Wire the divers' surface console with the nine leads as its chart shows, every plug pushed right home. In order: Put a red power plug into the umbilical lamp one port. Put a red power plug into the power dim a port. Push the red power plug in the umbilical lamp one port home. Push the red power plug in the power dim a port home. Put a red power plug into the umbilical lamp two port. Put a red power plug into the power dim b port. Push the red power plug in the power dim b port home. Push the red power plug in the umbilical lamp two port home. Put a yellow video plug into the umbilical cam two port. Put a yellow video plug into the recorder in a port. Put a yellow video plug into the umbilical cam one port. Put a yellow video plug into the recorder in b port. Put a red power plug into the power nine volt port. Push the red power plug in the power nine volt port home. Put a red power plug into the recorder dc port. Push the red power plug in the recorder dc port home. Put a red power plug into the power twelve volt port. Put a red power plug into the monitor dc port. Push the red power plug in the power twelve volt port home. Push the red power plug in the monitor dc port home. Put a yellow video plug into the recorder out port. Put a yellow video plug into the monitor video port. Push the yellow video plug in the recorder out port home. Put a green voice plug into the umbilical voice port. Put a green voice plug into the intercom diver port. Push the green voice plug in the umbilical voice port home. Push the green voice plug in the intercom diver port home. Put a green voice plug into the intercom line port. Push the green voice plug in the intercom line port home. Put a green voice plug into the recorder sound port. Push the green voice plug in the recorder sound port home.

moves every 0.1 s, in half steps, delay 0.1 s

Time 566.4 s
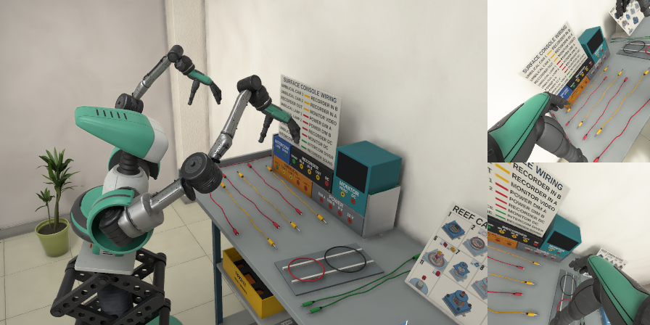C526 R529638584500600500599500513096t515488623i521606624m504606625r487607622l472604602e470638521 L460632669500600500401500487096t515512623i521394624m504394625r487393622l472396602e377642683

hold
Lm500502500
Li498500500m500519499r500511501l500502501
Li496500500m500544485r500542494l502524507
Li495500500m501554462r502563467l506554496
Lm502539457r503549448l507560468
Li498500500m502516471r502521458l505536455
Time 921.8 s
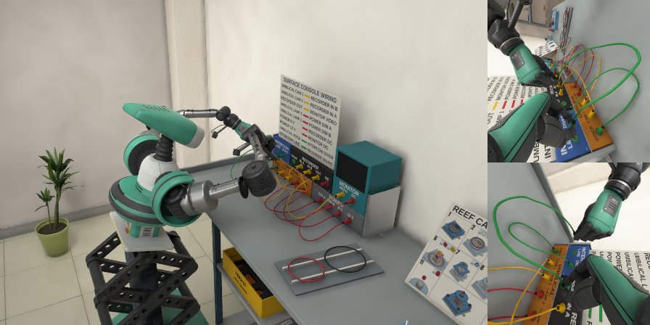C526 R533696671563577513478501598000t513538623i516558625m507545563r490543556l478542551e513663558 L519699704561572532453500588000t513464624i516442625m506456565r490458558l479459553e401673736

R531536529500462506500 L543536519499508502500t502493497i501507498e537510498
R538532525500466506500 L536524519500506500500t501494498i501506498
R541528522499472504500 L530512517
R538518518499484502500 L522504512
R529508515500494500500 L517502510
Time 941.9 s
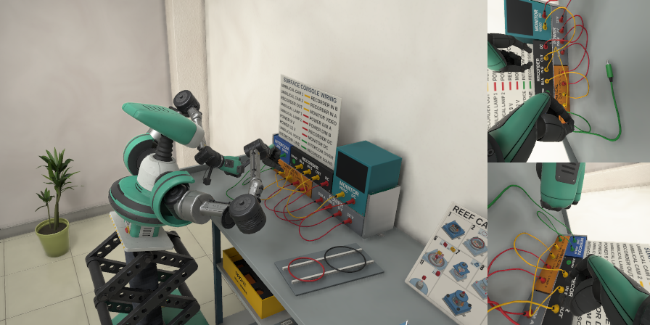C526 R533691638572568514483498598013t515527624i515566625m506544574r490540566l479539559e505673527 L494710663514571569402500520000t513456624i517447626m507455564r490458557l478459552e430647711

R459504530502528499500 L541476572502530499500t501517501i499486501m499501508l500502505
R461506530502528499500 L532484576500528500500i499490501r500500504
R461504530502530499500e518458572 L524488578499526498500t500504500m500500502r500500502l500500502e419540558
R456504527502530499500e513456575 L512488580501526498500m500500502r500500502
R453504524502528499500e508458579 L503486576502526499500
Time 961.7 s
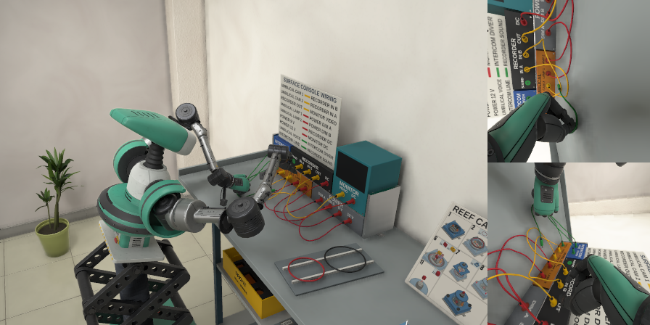C526 R547689629565568534453500588013t514527625i515566625m507544574r490540566l479539560e501672516 L494735660492572569401500489000t509453623i520458622m506455563r490457556l478458551e438655688

L478500490
L476500490e498492494
L476502490i502509496
L478502490
L481500491
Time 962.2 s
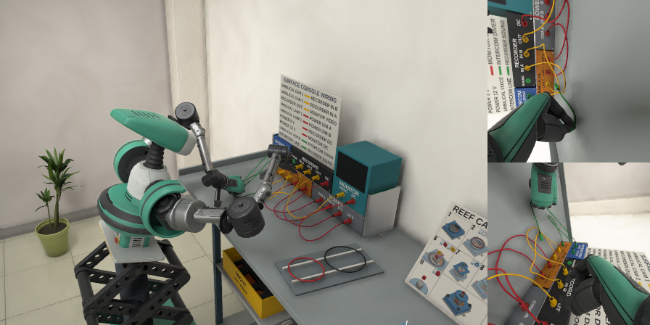C526 R547689629565568534453500588013t514527625i515566625m507544574r490540566l479539560e501673516 L489735658492572569401500489000t507451621i518457623m506455563r490457556l478458551e438654688

hold
Lt509492498
hold
hold
hold
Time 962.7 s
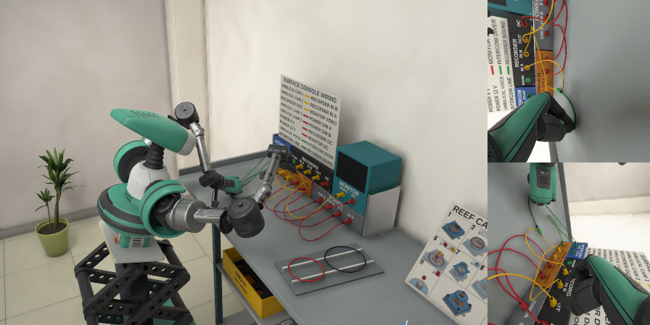C526 R547689629565568534453500588013t514527625i515566625m507544574r490540566l479539560e501673516 L487735657492572569401500489000t507452622i518457623m506455563r490457556l478458551e438654688

hold
L499500498t509490497
L497500497
L490500494
L483500492
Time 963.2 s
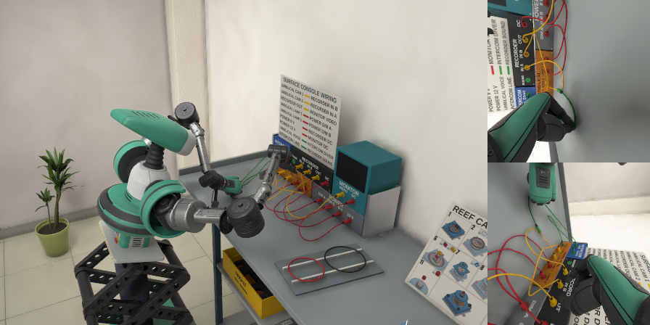C526 R547689629565568534453500588013t514527625i515566625m507544574r490540566l479539560e501673516 L487735657492572569401500489000t507452622i518457623m506455563r490457556l478458551e438654688

L479500491
L477498492
L474498491
L476500490
L476500490t509491498i502507497
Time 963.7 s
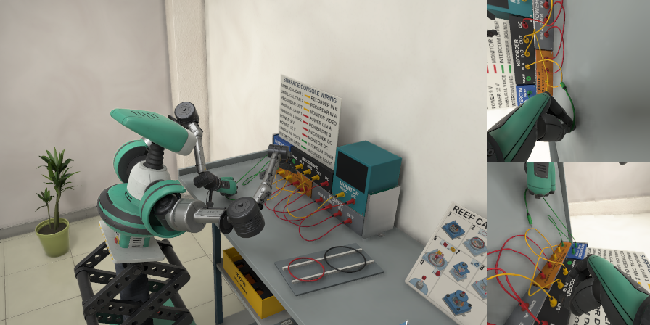C526 R547689629565568534453500588013t514527625i515566625m507544574r490540566l479539560e501673516 L481735655492572569401500489000t507452622i518458623m506455563r490457556l478458551e438653688

L481500493t509493498i501506497
L489498497t508497500i500502499
Li500501500m500500501r500500501
Lt508495499i500502499
L499500498t509493498i501504498
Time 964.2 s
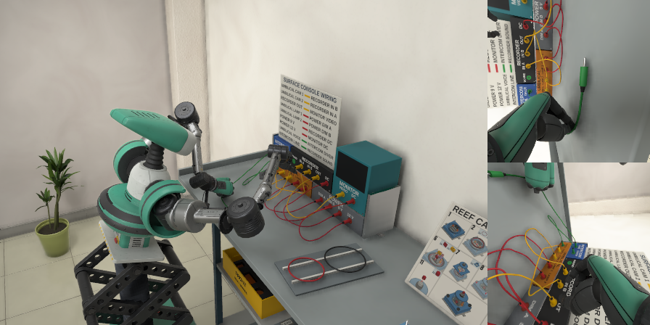C526 R547689629565568534453500588013t514527625i515566625m507544574r490540566l479539560e501673516 L478735654492572569401500489000t507453623i518457623m506455563r490457557l478458551e438653687

Lt509492498i501505498m501500500r500500499
Lt508491497i501507497m500500499
R498500501500502500500 L501498502t508489497i501509496
R488500501502508499500 L509486502t508491498i501507497
R476500503502518499500 L518472503500502500500t508496499i500502499e486484502
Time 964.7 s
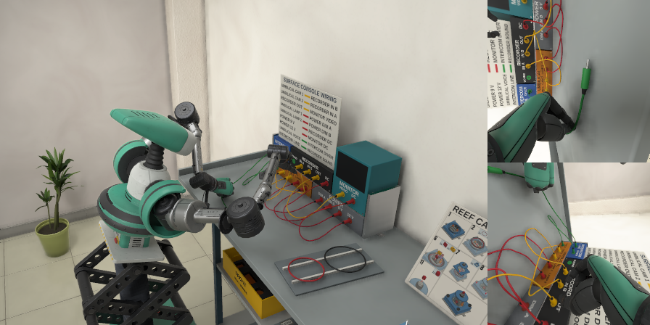C526 R546689629565568533455500589013t514527625i515566625m507544574r490540566l479539560e501672515 L479734654492572569401500488000t507453623i518458622m506454563r490457556l478458551e437653688

R461502503500528500500 L523456506500508500500t509494498i501503498e472476510
R451502503500534500500 L526446511502514499500t509492498i501505498e461476524
R450504506501536498500 L529442515502522499500t508490497i501506497e452480530
R452502505502536499500 L532440518502528499500t508490497i501506497e445482534
R450502506502536499500 L531442520500528500500t508497500i500499500m500500502r500501502l500500501e441488540
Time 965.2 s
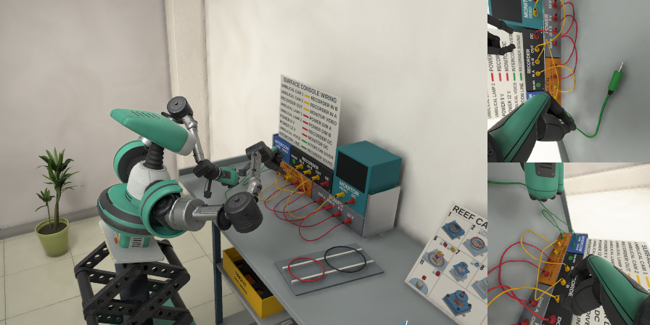C526 R535690629572568513483499598013t514527625i515566625m507544574r490540566l479539560e500667516 L487721657503571570400500504000t507452622i518459622m506455563r490457556l478458551e427647693

R450502506502538499500 L530446525500528500500t508511502i498485503m500502507r500501503l501502505
R452504505502538499500 L528452534502528499500t507519502i497476504m500501507r500502508
R452504505502536499500 L527460542502530499500t507520502i498476504r500501505l501502506
R452504505502536499500 L522466550501530498500t506516502m500500502
R452502505502536499500e497454563 L516472556499528498500i499494500m500500502r500500502l500500502
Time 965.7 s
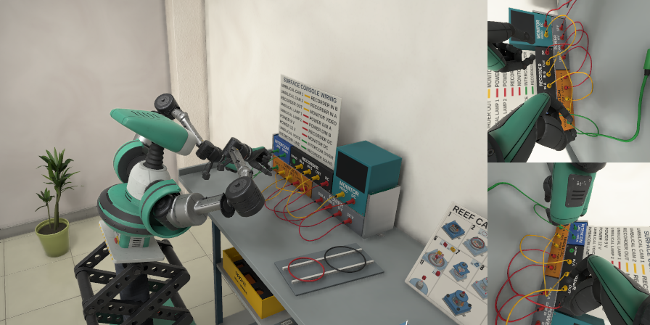C526 R522691629573567490516497599013t514527625i515566625m507544574r490540566l479539560e501658527 L495709666521571568405500530011t514471624i516435626m506456570r490459563l479461558e410650705

R452502505500536500500e492452569 L510478557500526500500i499498500m500500502l500500501e432552553
R452502505500538500500 L505484555502524499500m500500502r500500502l500500501
R454504505502538499500 L500490552502524499500t501500500i499500500m500500502r500500502
R454504505502536499500 L497488549501524498500
R454504505501536498500 L498488546500524500500
